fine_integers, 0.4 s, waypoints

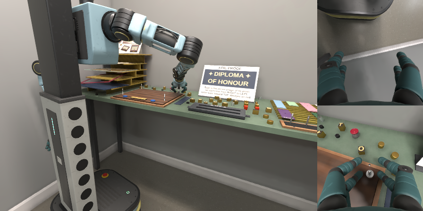R 612 -170 849, 66 38 -65, 50 -87 0, 34, tips 18 -25 131, 19 25 131, -19 25 131, -19 -25 132. L -41 358 480, -19 0 -98, -98 0 19, 112, tips 19 66 131, 19 -66 131, -19 -66 131, -19 66 131. Base. Camera -405 -775 1074, 76 59 -29, 62 -79 2
61248,-16994,84851,-25771,-6871,-11917,3383,1850,-2508,13091,1857,2495,13097,-1857,2458,13089,-1857,-2544,13165,-4083,35765,47955,21252,-21205,-2012,11170,1859,6608,13105,1857,-6607,13105,-1857,-6607,13105,-1857,6608,13104,0,0,0

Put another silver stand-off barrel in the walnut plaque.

61248,-16994,86851,-25804,-6807,-11983,3356,1850,-2557,13090,1857,2544,13093,-1857,2481,13107,-1857,-2660,13137,-4102,35787,47947,21275,-21145,-1937,11170,1859,6610,13104,1857,-6607,13105,-1857,-6607,13105,-1857,6613,13102,12,-19,1
